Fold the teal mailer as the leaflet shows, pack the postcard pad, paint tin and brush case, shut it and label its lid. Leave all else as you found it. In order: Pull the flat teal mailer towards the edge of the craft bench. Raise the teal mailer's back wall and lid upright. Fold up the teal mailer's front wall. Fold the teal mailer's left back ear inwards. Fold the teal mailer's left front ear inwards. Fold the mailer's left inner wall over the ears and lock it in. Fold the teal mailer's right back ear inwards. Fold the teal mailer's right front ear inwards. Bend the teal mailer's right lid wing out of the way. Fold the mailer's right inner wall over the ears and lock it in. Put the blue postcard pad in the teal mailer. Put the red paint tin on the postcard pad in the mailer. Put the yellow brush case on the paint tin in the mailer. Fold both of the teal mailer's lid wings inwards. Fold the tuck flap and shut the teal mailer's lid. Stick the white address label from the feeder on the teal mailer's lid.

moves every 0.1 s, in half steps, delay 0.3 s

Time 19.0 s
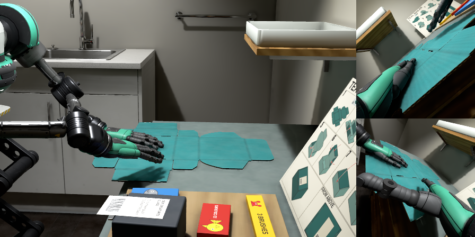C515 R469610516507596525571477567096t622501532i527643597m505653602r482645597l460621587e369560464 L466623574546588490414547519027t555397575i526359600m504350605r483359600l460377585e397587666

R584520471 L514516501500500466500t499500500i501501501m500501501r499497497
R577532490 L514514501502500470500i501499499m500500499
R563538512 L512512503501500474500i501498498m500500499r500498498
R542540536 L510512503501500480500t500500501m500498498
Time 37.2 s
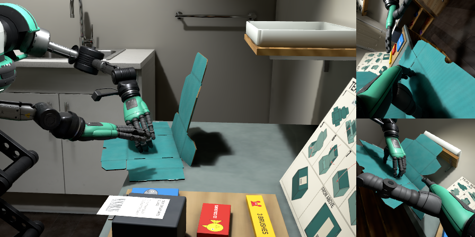C515 R460600521531593521577463552096t622501532i527643597m504653602r482645597l460622587e357541457 L472606575535594499494504600096t515510623i521399626m504393625r487393621l472396602e417559674

hold
Lt502498501i505510502
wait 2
Li505511503
hold
Li505511502
Li505510502
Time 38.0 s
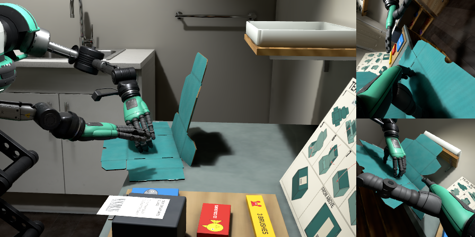C515 R460600521531593521577463552096t622501532i527643597m504653602r482645597l460622587e357541457 L472606575535594498495504600096t515510623i521398625m504393625r487393621l472396602e417558674

Lt502498500
hold
hold
Lt503498501
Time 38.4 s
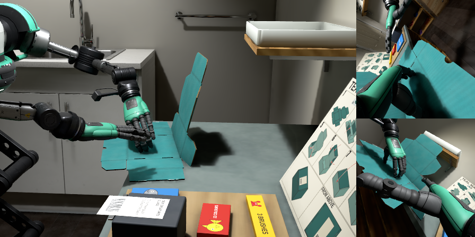C515 R460600521531593521577463552096t622501532i527643597m504653602r482645597l460622587e357541457 L472606575535593499495504600096t515510622i521398625m504393625r487393621l472396602e417559674

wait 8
Lt503499500
hold
hold
hold
Li504511502
hold
hold
Li504512503
Li504513503
Li504512503
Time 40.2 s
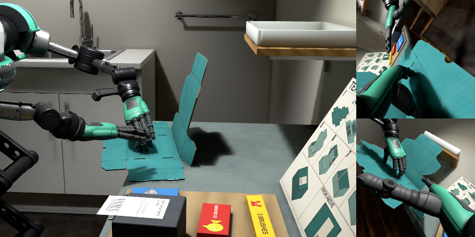C515 R460600521531593521577463552096t622501532i527643597m504653602r482645597l460622587e357541457 L472606575536593498495504600096t515510623i521398625m504393625r487393621l472396602e417558674

Li504510502
hold
hold
Lt504498500
Li504511503
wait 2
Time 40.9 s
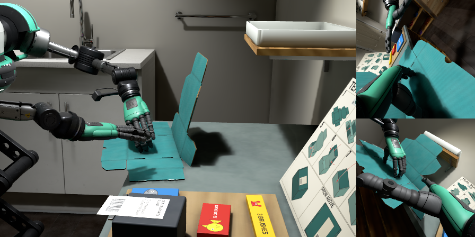C515 R460600521531593521577463552096t622501532i527643597m504653602r482645597l460622587e357541457 L472606575535593498495504600096t515510622i521398625m504393625r487393621l472396602e417558674

Li504510502
hold
Li504509502
Li504509502
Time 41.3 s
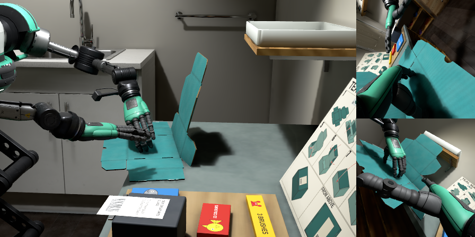C515 R460600521531593521577463552096t622501532i527643597m504653602r482645597l460622587e357541457 L472606575535593499495503600096t515510622i521398626m504393625r487393621l472396602e418558674

hold
hold
Li504510502
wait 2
Li504512503
Li504511503
Li504512503
Li504511503
Li504511502
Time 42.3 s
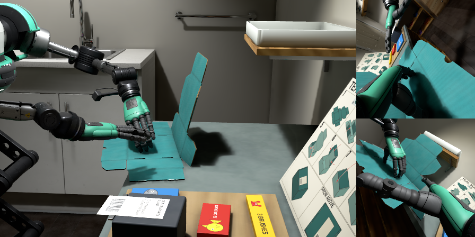C515 R460600521531593521577463552096t622501532i527643597m504653602r482645597l460622587e357541457 L472606575536593499495503600096t515510622i521398625m504393625r487393621l472396602e418558674

Li504510502
Lt503496502i503509502m500501500r500501500
R514508499498494502500 L498520506t500487503i501505501m500506500r500507500l500504502
R534518498496488504500 L500508508i500508500m500512500r500512500l500508505
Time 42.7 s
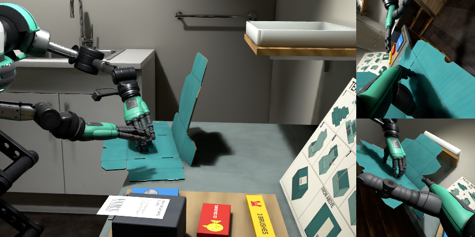C515 R460600521531593521577463552096t622501532i527643597m504653602r482645597l460622587e357541457 L472606574535594499495503600096t516510622i521400626m504393625r487393621l472396602e418558673

R546524499496484506500 L500494506t500490502m500512500r500512500
R546526499496484506500 L502484506t501494501i501508500m500511500r500505500
R540528500496484506500 L509482511504502508500t500498500i501507500m500505500r500505500l500505503
R536532500496486506500 L519484519501504516500i500501500m500504500r500504500l500505502
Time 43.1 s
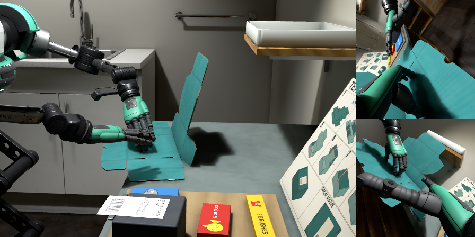C515 R464602520528594521575465557096t622501532i527643597m504653602r482645597l460622587e360544457 L472606575535594500495502600085t515501625i520401626m504402625r487403621l472401605e418558673

R530538500496488504500 L525490525501504522500t500498500i500502500l500502501
R526544500496490502500 L527496526501504524500t500495500m500502500l500501500e513484487
R516542499496494502500 L527498526501506524500t501480499i500509500m500506499
R508536498 L529498526501506522500t500500499i500501500m500500499
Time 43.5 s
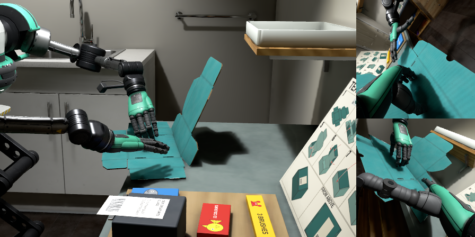C515 R472609520521595521569470566096t622501532i527643597m504653602r482645597l460622587e369554462 L474603578527596501497500600073t515497625i521409626m504410625r487409621l472409609e419556673

R502530498e508508506 L527500526501504522500t500491500i500505500m500502500
R500524500500500500500e506506504 L527498526501504522500t499510500i500496500m500497501
R500520500e502506504 L519504519499504518500i500497499
R498522500e502510504 L508514508m500498500
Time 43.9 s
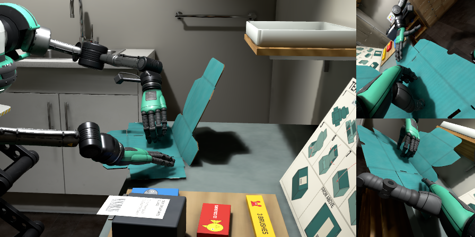C515 R475617520519596520567472569096t622501532i527643597m504653602r482645597l460622587e374560466 L480603583510599501501499600060t515488625i521414626m504413625r487410621l472408608e422554670

R498522500e502510504 L500522502
R498524500 L500524502
R494524500 L502516500
R486520501498504504500
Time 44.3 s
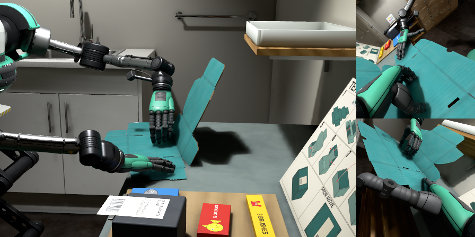C515 R476621520520596520566471569096t622501532i527645595m504655599r482646596l460622587e374562467 L482604586500600501503499600069t515495625i521411625m504411625r487410621l472408608e424554665

R476518503496508506500m501496505
R468516504496512508500r501497504 Lm500499501
R462516506496512508500m502495506l500500499
R460516506498512506500
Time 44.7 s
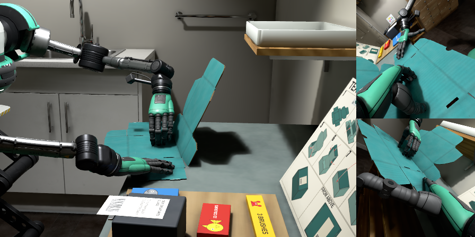C515 R475623521522595521568469567096t622501532i526647593m503657597r482648594l460623586e373563467 L482606586500600500503500600069t515495625i521411625m504411625r487410621l472408608e423555665

R462516506498512506500i502496505 L502510502m499499501
R463516508496512508500
R469516508496510508500
R476516507498506508500 Li500500501
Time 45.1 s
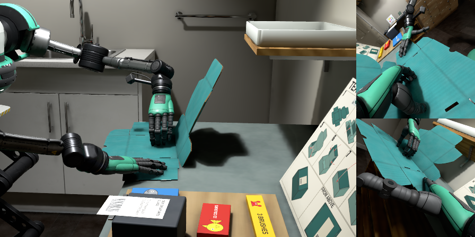C515 R468623522525595519574469559096t622501532i526647593m503657596r482648594l460622586e368558463 L482606586501600499504501600070t515495625i521411625m505411625r487410621l472408608e423555665

R482516503l500501498 Lm498499502
hold
Rr502497504 Lm498499501
Rm501495507
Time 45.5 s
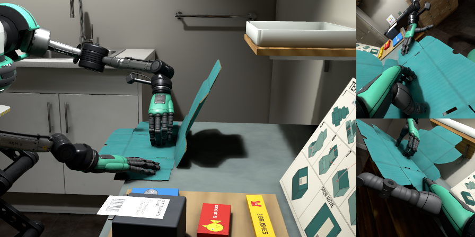C515 R464622523526595517578469554096t622501532i526647593m503657596r482648594l460622586e365556461 L482606586501600499504501600070t515495625i521411626m505411625r487410621l472408608e423555665

hold
R492510500r502496505 L504504500506498500500i500500499
R492502502 L506490498508496500500
R494494502m502495506 L507484484508496500500
R496488500l500501499 L504484464506498500500
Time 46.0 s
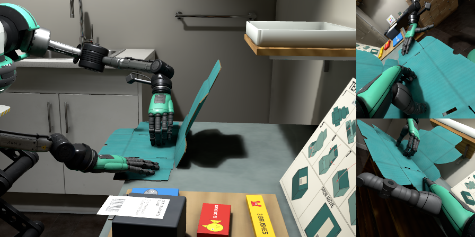C515 R463622523525595517579469554096t622501532i526647593m503658597r482648593l460623586e365556461 L482606586501600499504501600070t515495625i521411626m504411625r487410621l472408608e423555665

R498486502498502504500r500498502 L499492448m501501499
R502484506498506504500i499499501m501499502 L497496440
R509486513498510502500 L498498438
R515490519498516502500 L498500438e511492455
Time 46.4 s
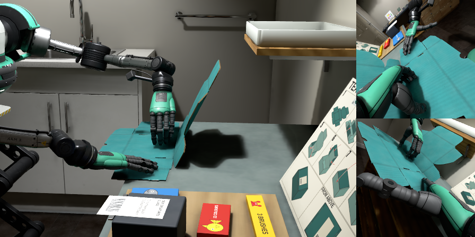C515 R463620523523596516579472554096t622501532i528643597m504654601r483644598l460622586e364554461 L483603580500600504502496600070t515495625i521411625m503410626r487410621l472408608e426553659

R517496521498518504500 L497506448
R521496519498520504500 L498510464
R521498515498516502500 L497516480
R522500509498510502500 L498520492
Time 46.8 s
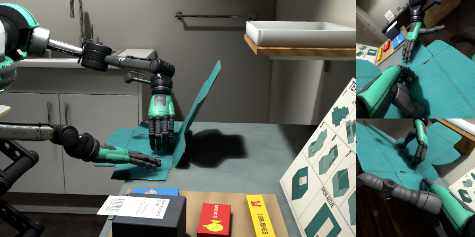C515 R465618526523596513584474547096t622501532i526643597m505654602r483644598l460623585e365557462 L483603568500600504502496600070t515495625i521411625m504411625r487410621l472408608e428552652

R518502503498506502500 L498522496
R516504501 L500528498
R516508501500502502500 L500530500
R518512499 L500530502i500497501m500496501
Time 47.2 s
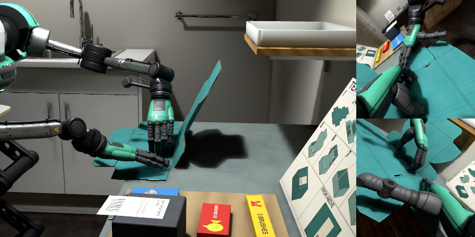C515 R470618529522597509589476538096t622501532i526643597m505654602r483644598l460623585e369564466 L483606564500600503502497600068t515495625i521412625m504413625r487410621l472408608e428553647

R516508499 L500530502i500496501m500495501
R508506498 Li500495501
R508504496500498502500 Lm500494501
R516500495500496502500 Li501493500
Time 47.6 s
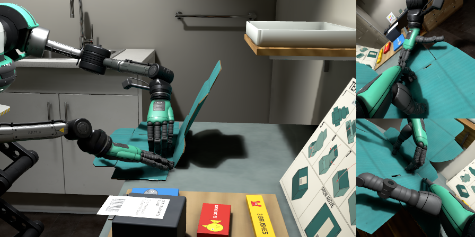C515 R472619529521597509590477537096t622501532i526643597m505654602r483644598l460623585e371566468 L483606564500600500502500600067t515495625i521414625m504413625r487410621l472408608e428554647

R522498493500492502500 Li501492500
R527496492498490504500 Li501492500m501495501
R529496490500488504500m498501498e526484500 Li501492500
R529496490500486504500e526482501
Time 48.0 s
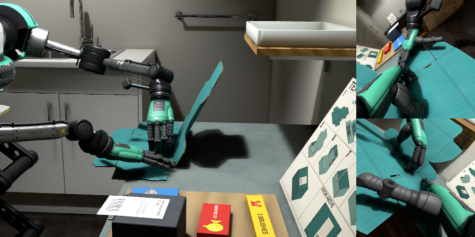C515 R473618528522597510589476539096t622501532i526643597m506652604r483644598l460623585e371565468 L483606564501600500501500600068t515496625i520414625m504411625r487410621l472408608e428554647

R531496490500484502500e526488503 Li502493500
R534496494502482500500
R536498494502480500500 Lm501499502
R540498496502478498500
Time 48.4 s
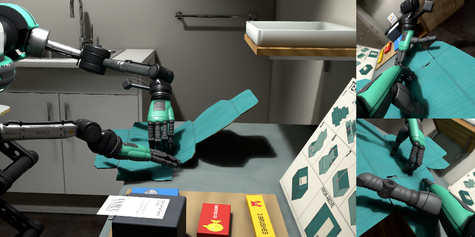C515 R479617527521597512584476549096t622501532i526643597m506653603r483644598l460623585e377562468 L483606564501600500501500600071t515496625i521411626m504409625r487410621l472408608e428554647

R540498498502476498500
R538498500502474500500 Lm500500501
R536500504500474500500 Li501495499
R536500508500476498500 Lm500500501
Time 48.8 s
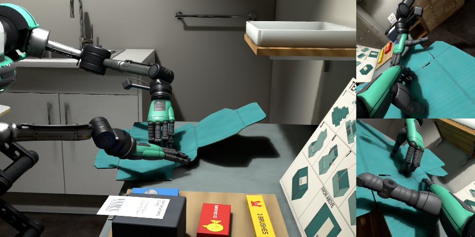C515 R485616526521596516575474560096t622501532i526643597m505653602r483644598l460623585e381562470 L483606564501600500501500600071t515496625i521410626m505409625r487410621l472408608e428555647

R526502507500482500500
R514502503500492500500 Lm500500502
R504502498500498500500 Lm500500502
hold
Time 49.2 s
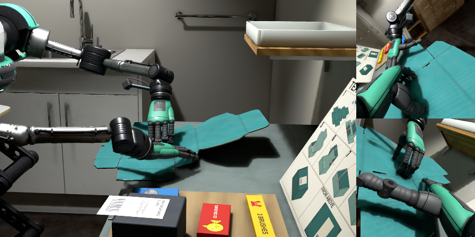C515 R492615528518596521563472573096t622501532i526643597m505653602r483645597l460623585e389565477 L483606564501600500501500600071t515496625i521410625m504410625r487410621l472408608e428555647

Li500497500m500500502
R503502488500498504500 Li500499500
R504498472502492506500 L498528506510500503500
R506494462504492506500 Li499500500
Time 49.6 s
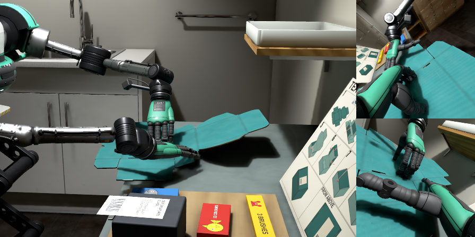C515 R493615528518596521561472574096t622501532i526643597m505653602r483645597l460623585e391566478 L483606563501600500501500600072t515496625i522408625m504411625r487410621l472408608e428555647

R506494458504492508500 Li500501500
R507494450505496512500 Lm501500503
R509494442507500518500 Li499502500
R514494439509502523500 Lm501499503
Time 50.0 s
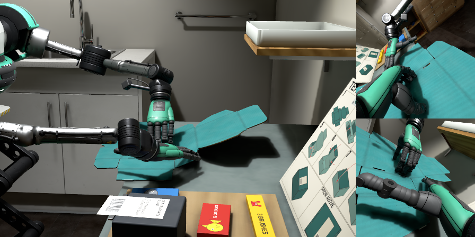C515 R493614522514596524558473577096t622501532i526643597m505653602r483645597l460623585e392565479 L483606563501600500501500600071t515496625i522408625m504411625r487410621l472408608e428555647

R516494439510504527500
R513496457509504521500 Li500502501
R505500480503502510500
Li500503501
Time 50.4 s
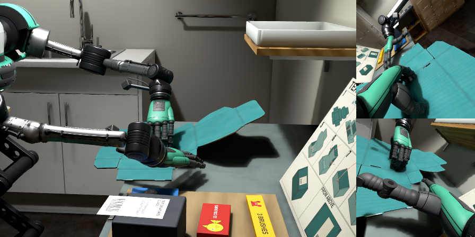C515 R494612509498595531563477575096t622501532i526643597m504653602r483644598l460623585e402560485 L483606563501600500501500600070t515496625i521409625m504411625r487410621l472408608e428555647

Li500503500
R504504498 Lm501498503
Li500504500
L498526508i500503500
L498512508
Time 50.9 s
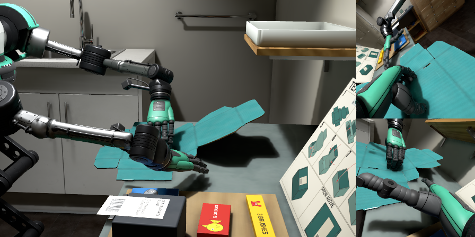C515 R494612506494594532564479574096t622501532i526643597m504653602r483644598l460623585e404559487 L483606563501600500501500600070t515496625i521409626m504411625r487410621l472408608e428555647

L498492506m500497502
L496472506506496502500i500499500
L492454506500486500500i500498500m500500499
L483450513492466498500m500502498e492482562
